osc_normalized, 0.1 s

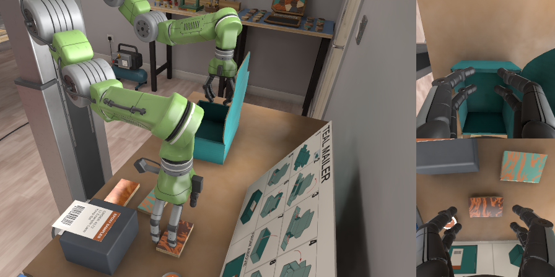R 532 -402 73, -1 0 -100, -1 100 0, 100, tips 18 -59 147, 18 57 148, -18 56 148, -18 -57 148. L 466 114 108, 0 1 -100, 100 5 0, 39, tips 18 28 147, 18 -27 148, -18 -24 147, -18 25 146. Base. Camera 708 -793 593, -23 78 -58, 94 33 6

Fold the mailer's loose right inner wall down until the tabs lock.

[-0.006, 0.000, 0.005, 0.000, 0.000, 0.000, -0.70, 0.000, 0.000, 0.000, 0.000, 0.000, 0.000, 0.000, 0.000, 0.000, 0.000, 0.000, 0.000, -0.013, 0.030, 0.034, -0.017, 0.006, 0.091, 0.43, 0.000, -0.008, -0.001, 0.000, 0.013, -0.008, 0.000, 0.000, 0.000, 0.000, 0.000, 0.000, 0.000, 0.000, 0.000]
